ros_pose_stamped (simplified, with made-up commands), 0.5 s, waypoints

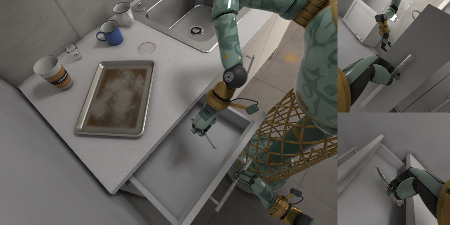R 410 -1 907, 0 0 -100, 93 37 -1, 0, tips 13 31 104, 18 45 105, 3 42 106. L 327 132 796, 48 -63 -61, -38 49 -79, 0, tips 13 -39 103, 18 -45 104, 4 -42 103. Camera 495 209 1442, 1 -49 -87, -97 20 -12
right_pose: {position: {x: 0.4102, y: -0.0009, z: 0.9068}, orientation: {x: -0.559, y: -0.829, z: 0.003, w: 0.000}}
right_gripper: {position: 0.0000}
right_thumb: {thumb_x: 0.0128, thumb_y: 0.0314, thumb_z: 0.1040}
right_index: {index_x: 0.0179, index_y: 0.0445, index_z: 0.1054}
right_middle: {middle_x: 0.0033, middle_y: 0.0422, middle_z: 0.1057}
left_pose: {position: {x: 0.3271, y: 0.1320, z: 0.7962}, orientation: {x: -0.290, y: 0.850, z: -0.416, w: 0.141}}
left_gripper: {position: 0.0000}
left_thumb: {thumb_x: 0.0129, thumb_y: -0.0389, thumb_z: 0.1028}
left_index: {index_x: 0.0176, index_y: -0.0445, index_z: 0.1044}
left_middle: {middle_x: 0.0037, middle_y: -0.0422, middle_z: 0.1029}

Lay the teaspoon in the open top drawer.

right_pose: {position: {x: 0.4207, y: -0.0144, z: 0.8026}, orientation: {x: -0.558, y: -0.830, z: 0.001, w: 0.001}}
right_thumb: {thumb_x: 0.0126, thumb_y: 0.0335, thumb_z: 0.1034}
right_index: {index_x: 0.0178, index_y: 0.0445, index_z: 0.1047}
right_middle: {middle_x: 0.0034, middle_y: 0.0411, middle_z: 0.1047}
left_pose: {position: {x: 0.3275, y: 0.1314, z: 0.7968}, orientation: {x: -0.289, y: 0.851, z: -0.416, w: 0.142}}
left_gripper: {position: 0.0004}
left_thumb: {thumb_x: 0.0163, thumb_y: -0.0604, thumb_z: 0.0908}
left_index: {index_x: 0.0165, index_y: -0.0267, index_z: 0.0946}
left_middle: {middle_x: 0.0040, middle_y: -0.0374, middle_z: 0.1001}
